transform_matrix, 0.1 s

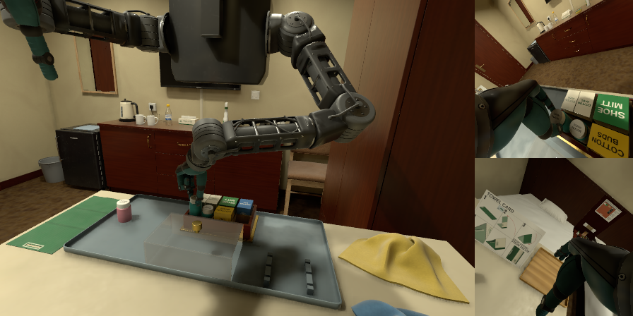R 629 -92 1212, 0 0 -100, 100 0 0, 96, tips 15 -12 123, 21 106 124, 4 106 125, -13 107 122. L 297 12 895, -1 -1 -100, 66 75 -1, 14, tips 15 -26 124, 15 -65 125, 7 -45 63, -10 -42 56. Camera 862 239 1204, -94 -18 -30, -20 98 4
right matrix: -0.001 1.000 0.000 0.629 1.000 0.001 0.000 -0.092 0.000 0.000 -1.000 1.212; gripper: 0.096; thumb: 0.015 -0.012 0.123; index: 0.021 0.106 0.124; middle: 0.004 0.106 0.125; ring: -0.013 0.107 0.122
left matrix: -0.752 0.660 -0.009 0.297 0.660 0.752 -0.008 0.012 0.002 -0.012 -1.000 0.895; gripper: 0.014; thumb: 0.015 -0.026 0.124; index: 0.015 -0.065 0.125; middle: 0.007 -0.045 0.063; ring: -0.010 -0.042 0.056

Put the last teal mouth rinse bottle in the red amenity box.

left matrix: -0.752 0.660 -0.008 0.297 0.660 0.751 -0.007 0.013 0.002 -0.011 -1.000 0.890; gripper: 0.001; thumb: 0.016 -0.043 0.120; index: 0.018 -0.049 0.120; ring: -0.010 -0.043 0.056
